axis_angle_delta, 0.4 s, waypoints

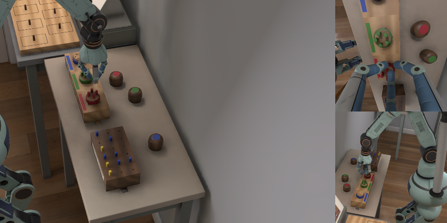R 388 87 121, 0 0 -100, 82 -58 0, 15, tips 0 -16 146, 14 8 147, -13 8 146. Base. Camera 85 -1274 1427, 28 63 -72, 94 -33 7

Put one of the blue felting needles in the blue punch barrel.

position: 1.4 -15.0 0.0; rotation: 0.18 -0.04 0.98 0.5; gripper: 1.5; thumb: 0.0 0.0 0.0; index: -0.1 -0.1 0.0; middle: 0.0 0.0 0.0
base: 0.0 0.0 0.0
